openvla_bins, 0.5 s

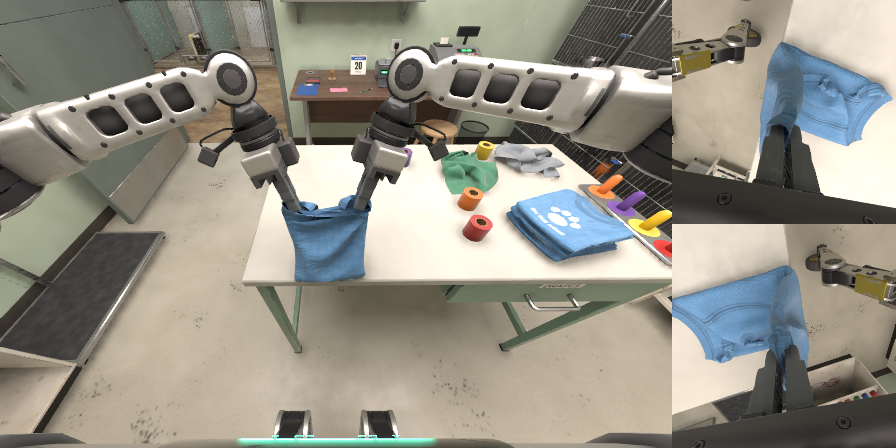R 46 -43 428, -29 77 57, 5 61 -79, 5. L -80 -37 425, 30 75 59, -5 -61 79, 4. Base. Head 0 49. Camera 1325, 0 -66 -75

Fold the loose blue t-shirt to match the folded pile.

127 114 180 123 129 129 9 127 114 180 123 129 128 5 128 128 128 128 128
